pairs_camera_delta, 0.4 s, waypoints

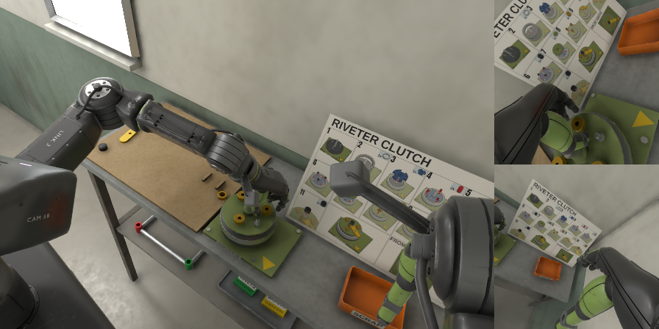R 189 132 389, -7 71 70, 67 -49 56, 96, tips 15 -12 123, 21 106 124, 4 106 125, -13 107 122, -28 104 102. L 51 109 802, -6 71 70, -94 18 -27, 23, tips 15 -21 124, 14 -75 126, 7 -43 74, -10 -40 66, -21 -39 60. Base. Camera 736, 7 -71 -70

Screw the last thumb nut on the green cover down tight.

R: position x=+0 y=+0 z=+0 | L: position x=-1 y=-2 z=+3 rotation rx=+1.8 ry=-17.7 rz=-17.6 grip=+1 index index_x=+0 index_y=+0 index_z=+0 middle middle_x=+0 middle_y=+0 middle_z=+0 ring ring_x=+0 ring_y=+0 ring_z=+0 little little_x=+0 little_y=+0 little_z=+0
